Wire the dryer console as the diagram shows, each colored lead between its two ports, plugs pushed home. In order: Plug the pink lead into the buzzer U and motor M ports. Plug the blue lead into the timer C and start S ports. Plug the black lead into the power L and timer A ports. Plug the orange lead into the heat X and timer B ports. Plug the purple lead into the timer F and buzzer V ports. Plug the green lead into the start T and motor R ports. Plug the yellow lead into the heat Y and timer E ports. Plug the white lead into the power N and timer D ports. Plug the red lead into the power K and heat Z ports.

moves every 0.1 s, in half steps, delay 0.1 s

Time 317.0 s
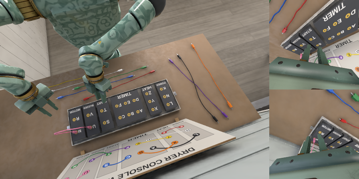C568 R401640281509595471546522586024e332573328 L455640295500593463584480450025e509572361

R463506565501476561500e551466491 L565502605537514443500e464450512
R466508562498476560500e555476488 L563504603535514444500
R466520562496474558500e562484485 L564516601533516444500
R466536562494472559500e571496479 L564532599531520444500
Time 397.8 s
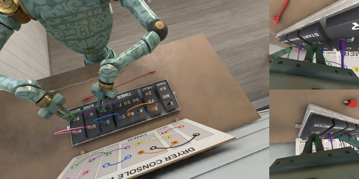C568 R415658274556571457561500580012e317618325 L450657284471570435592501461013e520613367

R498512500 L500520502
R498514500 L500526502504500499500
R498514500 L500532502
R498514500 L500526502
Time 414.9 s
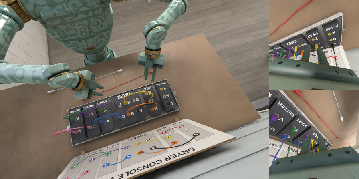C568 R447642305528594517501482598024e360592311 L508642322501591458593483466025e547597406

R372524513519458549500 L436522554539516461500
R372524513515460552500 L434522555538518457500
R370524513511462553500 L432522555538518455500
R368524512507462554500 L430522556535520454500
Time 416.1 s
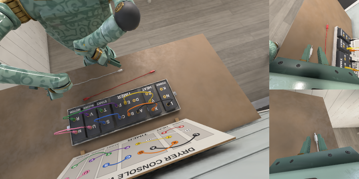C568 R371662311424565505470459586024e351587312 L468661354576565496532458415025e484581351

R496500503498498502500 L498502502
hold
hold
R500500500
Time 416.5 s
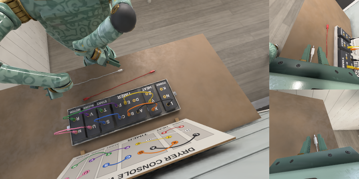C568 R370662312424564504469459586024e351586312 L468661354576565496531459414025e484581351

hold
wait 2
R498508509479502490500 L501510494522502510500e537528502
R495518515457504482500e466508503 L505520485545502517500e567552506
R495524515452502484500 L508524482551500518500
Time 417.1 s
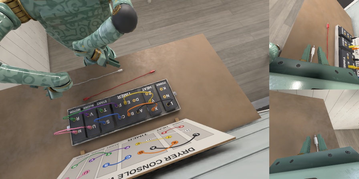C568 R370663313427568497468470590024e348587312 L468663353572569504532471410025e491587352

R495526515454500487500 L507528484546500513500
R496530511470500492500 L504532489530500508500
R499532504 L501532496
R500522502498500500500 L500520500
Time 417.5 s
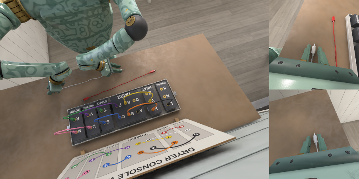C568 R369670315433571478467499595024e348590312 L470669350566571524534500406025e495596352

L498506502500502500500
hold
hold
hold
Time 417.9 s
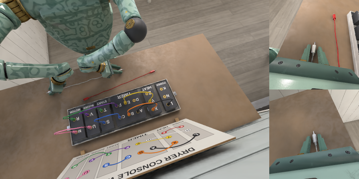C568 R369671315432570477467499594024e349591312 L470670350567570524533500406025e494596352

hold
hold
R500504500500502498476 L498506502500500502475
hold
R500504498
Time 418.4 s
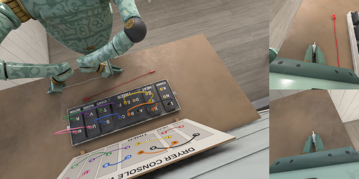C568 R369671315432570477468499595012e349591312 L470670349567570523533500406013e494596352

hold
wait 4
R526474497503512487500 L511476496495486513500
R554442495507524474500 L527446490489470527500e589466534
R579424496507534466500 L541428483484460532500e612460554
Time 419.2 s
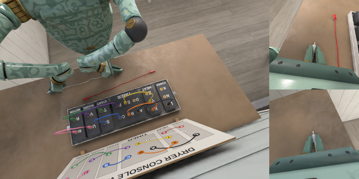C568 R373667315436575483474500597012e347586312 L471667348560575526540500408013e504592356

R595426496506538460500 L547428482480454533500
R607438494503540456500 L552438477476454534500
R613450493501540457500e515488501 L556450474472454532500
R619454491497542456500e516498499 L559456471469452529500
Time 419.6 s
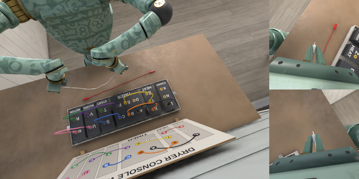C568 R394652314459591501503500600012e348579314 L482652344529592528568501427013e527587372

R621456493493542457500 L560458473467452525500
R619458493489540457500 L558460474466456522500
R623458492485540458500 L559460469463456520500
R623464492484536461500 L560466465463460516500
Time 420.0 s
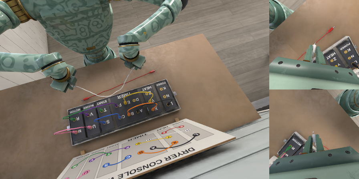C568 R421643312491600503534500594012e355577314 L496643337503600508590501455013e541589392

R627470492482530461500 L564470462462466514500
R629478491480524463500 L563478458462472512500
R631486491479518468500 L564486454463478508500
R632496488479512470500 L567494447467486507500
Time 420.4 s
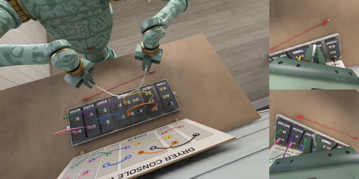C568 R445637310515599491552500585012e365577314 L508637329494598482597501477013e546592403

R630504487482506471500 L566500443469494507500
R632512486480502472500 L567508439466498505500
R627522481477500470500 L562518438464500504500
R599546467474500465500 L552544436458500507500
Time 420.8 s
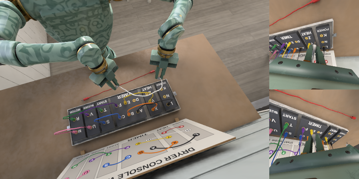C568 R478638307536590475558500582012e388584318 L526637315491589455599502483013e548599410

R568570455471500459500 L537568435455500508500
R536570466477498468500 L519568455464500505500
R511554485486498482500 L504552481478500503500
R502528500 L497528496
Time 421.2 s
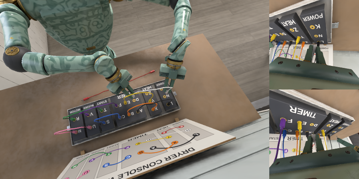C568 R491651299556573461557500582012e389599318 L534650304488573433599501484013e548608414

R498510502
L496502501500502500500
hold
hold
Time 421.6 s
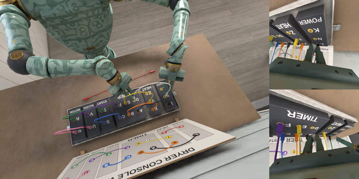C568 R491653300557572460557500582012e389600318 L533652304488571431599501483013e548608414

hold
hold
hold
R500510500 L498508500
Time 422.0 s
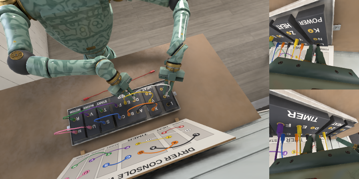C568 R491654300557572460557500582012e389600318 L533653304487571431599501483013e548608414

R500522500 L498516498
R500526502 L498522498
R498522502 L500520500
R498510500 L500512502
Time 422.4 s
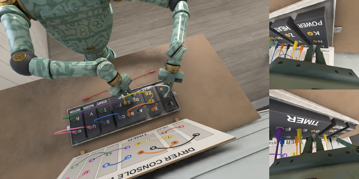C568 R491658300557572460557500582012e389602318 L533656303487571431599501483013e548610413

hold
hold
R498502500500500500500
hold
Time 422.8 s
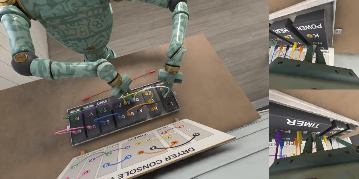C568 R491659300557571460557500582012e389603318 L533657303487571431599501483013e548610413

hold
R498506500 L498512500
R498510500 L498522500502500500500
R500512500 L498526500
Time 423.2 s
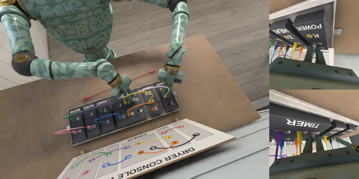C568 R491659300558571460557500582012e389604318 L533658303488571430599501483013e547611413

R500514500 L500532500
hold
R500512500
L498524500
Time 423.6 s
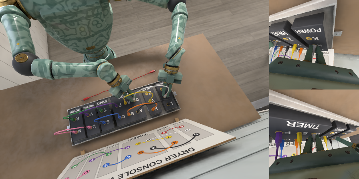C568 R491659300558570459557500582012e389605318 L533659303488570429599501483013e547611413

R500514500
R500522500 L498514500
R500528500505500505500 L498506500
R500524500 L498504500
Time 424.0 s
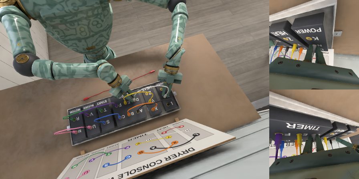C568 R491661300558571460557500582012e389605318 L533659303488570430599500484013e547611413

hold
R498526500
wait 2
R498512500503500504500e504494501 L498500500
R498500500 L498498500
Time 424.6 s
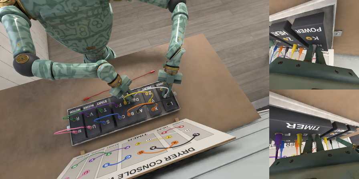C568 R491661300558570459557500582012e389605318 L533659303488571430599500483013e547611413

R498498500 L498496500
L498496502500500500500
hold
hold
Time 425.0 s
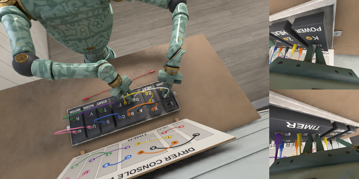C568 R491661300557572460557500582012e389604318 L533659303488571431599501483013e547611413

R498496500
hold
hold
R498498500498500498512 L498496500500500500512
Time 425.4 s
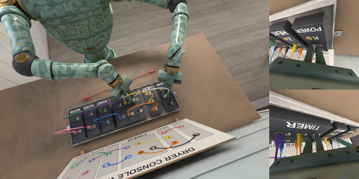C568 R491661300557572461557500582012e389603318 L533659303488571431599501483013e547611413

hold
R498498500500500500500
hold
hold
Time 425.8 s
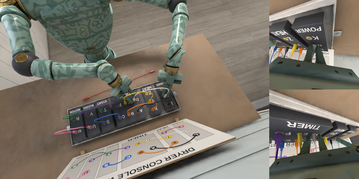C568 R491660299557572460557500582024e389603318 L533658303488571431599501483025e547611413

hold
R500500502 L500502502
hold
hold
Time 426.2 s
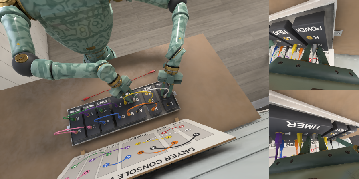C568 R491660299557572460557500582024e389604318 L533659303488571431599501483025e547611413

hold
R489476508 L503476514
R477448517501500504500 L506450527504500499500
R456426532506496517500 L509432551516502490500
R438420544509490533500 L509430574533506481500
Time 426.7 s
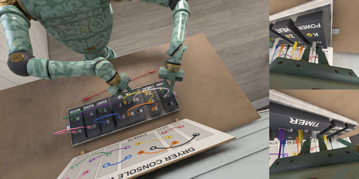C568 R488653302555574461557501582024e385596316 L534652307488573433599500483025e549606417

R425434540509484545500 L504442579544510474500
R414452530511480553500 L497458574550512467500
R410474519508480556500 L487478564549514461500e496464462
R408490509504478556500 L477492556547516459500
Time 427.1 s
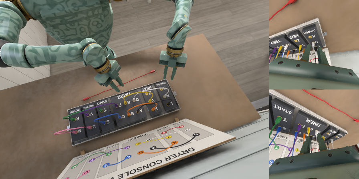C568 R473641309535589470546511588024e382582317 L534641322499590456596489475025e549600417

R408500501500476557500 L472498553546518458500
R410502499496474558500 L472502551544520456500
R412506498493474555500 L471504547540522455500
R410508499489474553500 L471506547537524453500
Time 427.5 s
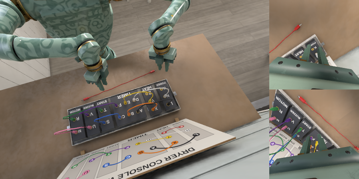C568 R451640309497596472518528594024e381573319 L528640335529595489583469453025e546593403

R412518498486472552500 L473516547535526454500
R414536498486470552500 L473534547535528452500
R418564497484470548500 L472560543531528455500
R424584498484472542500 L475578538526526460500
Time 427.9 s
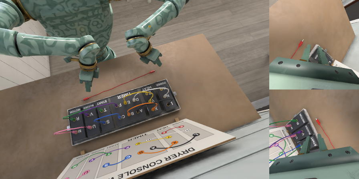C568 R434645309473588461489537592024e382571320 L523645344557582502561459432025e542589394

R443578500489478533500 L482572530518520470500
R464560502490484522500 L486556521512514481500
R482532502 L493532514506506491500
R494510501498498502500 L497510505502502498500
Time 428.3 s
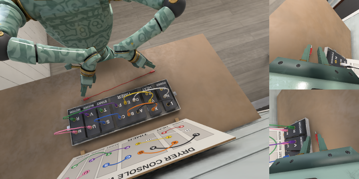C568 R421662308460574446462540583024e387579319 L518661351576565503539459418025e533593379

hold
hold
hold
hold
hold
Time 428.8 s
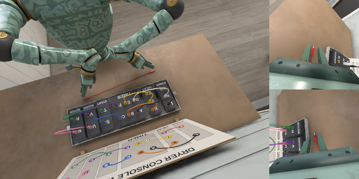C568 R421662308460574446462541583024e387579319 L518661351576565503538459417025e534593379

R503510493522500508500 L503508493521500512500
R505520487543498518500 L507518486541500522500
R506524482549498520500 L508524482548500523500
R505524485545500521500 L507524484545500517500
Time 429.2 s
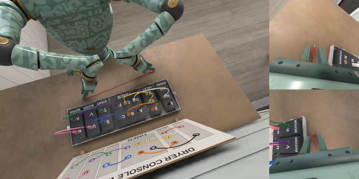C568 R422666305452581465459514590024e385586317 L519665348567571520542485410025e534597380

R502530491528500515500 L502528491528502508500
R502532498509500506500 L502532498511502504500
R500520502 L500520500
L500504500500500500500
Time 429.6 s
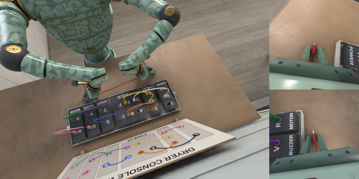C568 R422671304446581476459499591024e388592318 L520670347564571529542500409024e532602377

hold
hold
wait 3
R498504502500500500476 L500504500500500500476
hold
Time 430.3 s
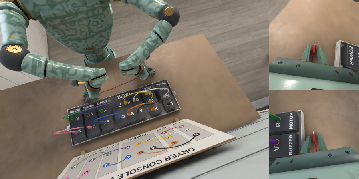C568 R422671304446580476458499591024e388593318 L520670347564571530542500409024e532602377

hold
R498504500
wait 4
R513474505505512487500 L502474500493486514500
R531442512511522473500 L507442496487472525500
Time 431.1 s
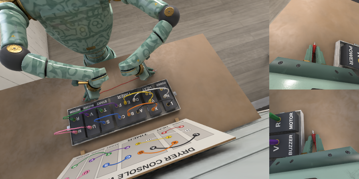C568 R423671305446581477459499591012e387591317 L520670347563571530543500410013e533601378

R547424519511530465500 L511426494480462531500
R556424523510536459500 L511428494476456532500
R564434521507536458500 L514438489472454532500
R568446520505536458500 L514450489470454531500
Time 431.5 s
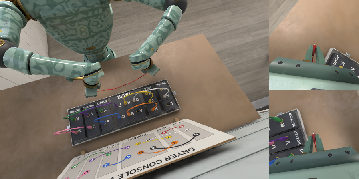C568 R432657308464593493479500598012e383583317 L522656345539587532565499424013e539593387

R570452522503538456500 L516454488467454527500
R572452524498538453500 L516456488464456524500
R574454523496536454500 L514458487462456522500
R580456520494534454500 L515460485459458521500
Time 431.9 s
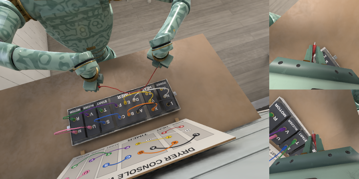C568 R449645313500600500511500599012e377578316 L526644342507599513589500454013e547592405

R592462517490532451500 L518464480457460517500
R603468513486528452500 L519472472454464514500
R617480504484522452500 L520482461451474512500
R625494494482514453500 L520494451453484508500
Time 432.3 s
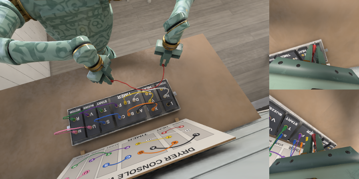C568 R471637316533594489533500594012e382578318 L530637336495598479598501481013e549594419

R628508485480506455500 L519508443455492508500
R626524477480502455500 L509522437454498506500
R611548473480500455500 L492546432454500506500
R592568470481500457500 L475566432454500506500
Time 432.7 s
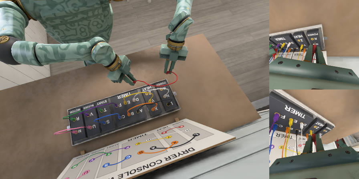C568 R498640312561576476538499592012e394592321 L534640323492585447599501487013e550599424

R557566480485498468500 L474564454466502505500
R523550493492498483500 L484550483482502502500
R504528501496500493500 L491528498492500502500
L494510501
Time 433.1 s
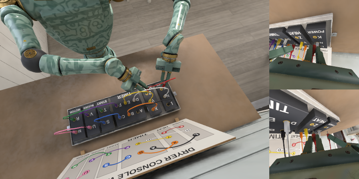C568 R509653309574560471538499593012e397605322 L530652315490572431599501487013e549604424

hold
hold
hold
hold
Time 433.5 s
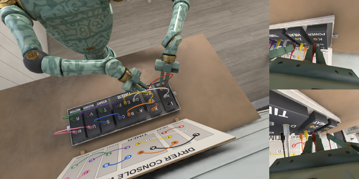C568 R509653309574560470538499593012e397605322 L530653315490571431599502487013e549604424

hold
hold
hold
R500510502 L498508498500500498500
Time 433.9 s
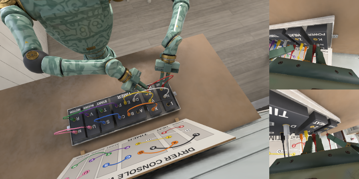C568 R509653309574560470538500593012e397605322 L530653315490571431599502487013e549604424

R500522502498500500500 L497518496
R500526502 L500524498500500498500
R498520500 L500520500
R498512500 L498512502
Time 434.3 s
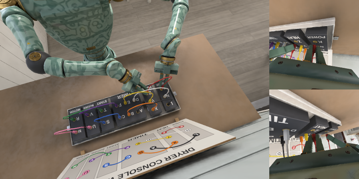C568 R509657309574560470538500593012e397608323 L529656314490571431599500487013e549606423

hold
hold
hold
R498500500500500500500
hold
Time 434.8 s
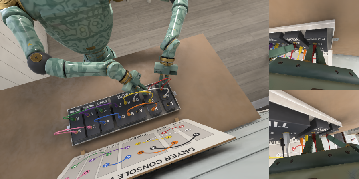C568 R509659309574559469538500593012e397609323 L529657314491571430599500487013e549606423

hold
R498504500 L500512502
R498508500 L500520502
R500512500 L500528502
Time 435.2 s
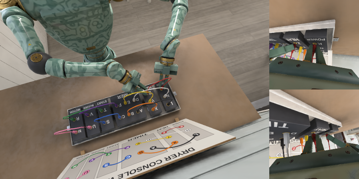C568 R509659309575559469538501593012e397610323 L530658314491570429599500487013e549606423

R500514500 L500534502506500499500
L500532500
R500512500
hold
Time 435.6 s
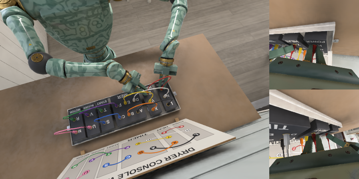C568 R509659309575558469538501593012e397611324 L529659314491570429599499487013e549607423

R500512500 L500524502
R500520500 L500516502506502501500
R500526500503500505500 L500508502
R500526500 L498504500
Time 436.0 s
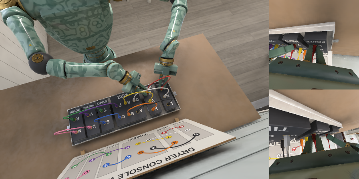C568 R509660309575558469538500593012e397611324 L530659314490570429599500486013e549607423

hold
L498504500502500502500
hold
hold
R498512500 L500502502
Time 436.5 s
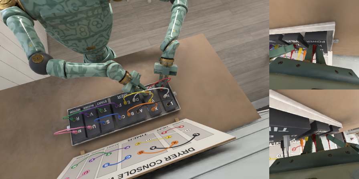C568 R509660309575558469538500593012e397612324 L529659314491571430599500487013e549607422

R498500500501500504500 L500498500
R498496500e502484500
hold
L500498502
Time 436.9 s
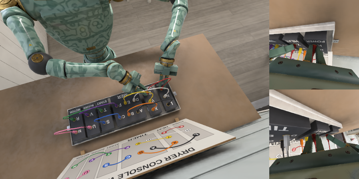C568 R509660309574559470538501593012e397610324 L530659314490571430599500486013e549606422

hold
hold
R498496500500500500512 L500498502500500498512
hold
hold
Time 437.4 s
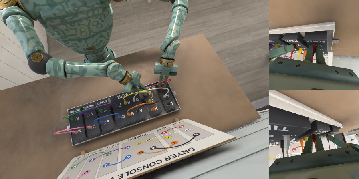C568 R509660309574560470538500593012e398609324 L530659314490571430599500486025e549606423

hold
hold
hold
hold
